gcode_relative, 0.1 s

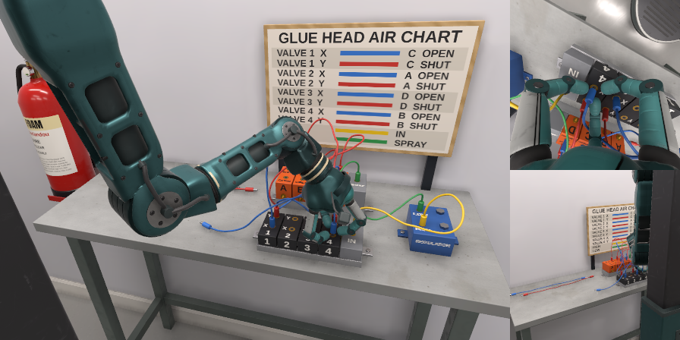R 396 -241 55, 13 -11 -98, 1 99 -11, 22, tips 0 -20 137, 16 9 137, -17 10 137. Base. Camera -189 -326 534, 80 35 -48, 37 -93 -5

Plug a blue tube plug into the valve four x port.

G91 G1 X0.7 Y-0.4 Z1.3 A0.0 B0.0 C0.0 S22.2
